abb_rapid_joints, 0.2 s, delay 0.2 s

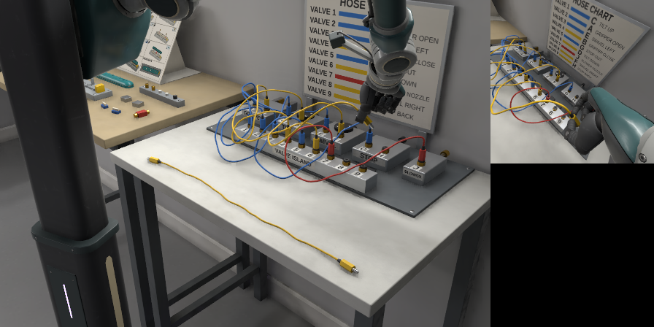R joints 31 117 -78 117 -17 12 124, 312 -435 191, 0 26 -96, 100 -3 -1, 1, tips 18 36 106, 18 58 107, 7 45 62, -10 43 56, -22 42 51. Torso joints 841. Base. Camera -656 -643 600, 79 39 -46, 43 -90 -2
MoveAbsJ [31.3,117.4,-77.7,117.3,-17.1,11.5,123.6], vmax, fine, tool0;
g_MoveTo 0.6;
Set_thumb [18.0,36.0,105.8];
Set_index [18.3,58.5,107.3];
Set_middle [6.8,44.7,62.4];
Set_ring [-9.9,42.7,55.6];
Set_little [-21.9,42.0,50.7];
Set_torso [841.4];
Set_base [0.0,0.0,0.0];

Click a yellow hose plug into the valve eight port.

MoveAbsJ [41.0,100.4,-84.5,92.7,-4.5,41.8,120.0], vmax, fine, tool0;
g_MoveTo 0.0;
Set_thumb [18.1,43.0,102.6];
Set_index [19.3,51.4,104.2];
Set_middle [6.8,44.5,62.9];
Set_ring [-10.1,43.0,55.4];
Set_little [-21.5,41.9,50.7];
Set_base [0.1,0.0,0.0];
